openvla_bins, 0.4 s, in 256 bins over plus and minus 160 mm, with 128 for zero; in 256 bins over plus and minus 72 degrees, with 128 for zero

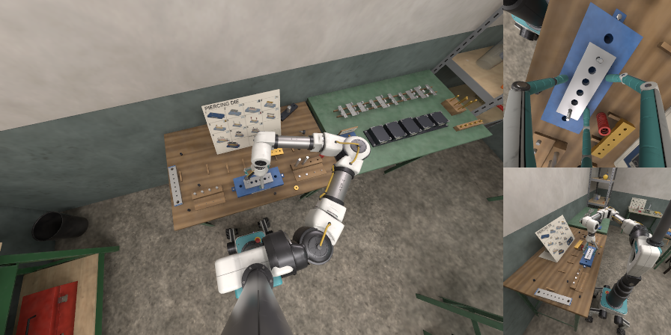R 36 62 941, -1 38 92, -24 -90 37, 88, tips 0 -50 199, 43 24 199, -45 24 199. Base. Camera 938, 0 -37 -93

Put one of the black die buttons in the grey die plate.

108 130 85 128 128 129 91 128 137 128 119 123 128 138 123 128 128 128 128
